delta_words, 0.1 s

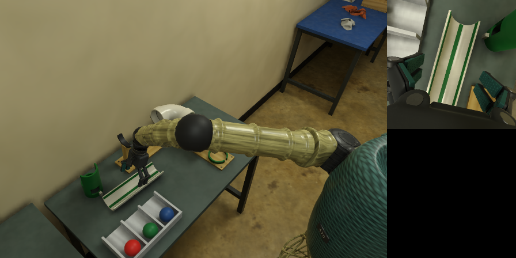R -226 1171 890, -22 95 -23, -73 0 68, 112. Base. Camera 1262, 3 69 72, 100 -5 0

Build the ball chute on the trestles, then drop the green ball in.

R left 3 down 13 near 3 B500500500
